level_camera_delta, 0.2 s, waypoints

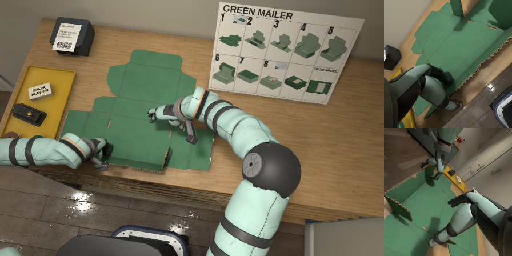R -70 822 316, -1 100 -1, -95 -1 31, 81, tips 13 -11 103, 18 88 105, 3 90 105. L -276 905 230, -5 94 -33, -16 -34 -93, 49, tips 13 -7 105, 18 -68 105, 3 -68 105. Base. Camera 950, 0 94 35, 100 0 0

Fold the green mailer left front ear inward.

R500500500t500500500i500501500m500500499 L500500500500500500492t500496500i500505500m500505500 B500500500
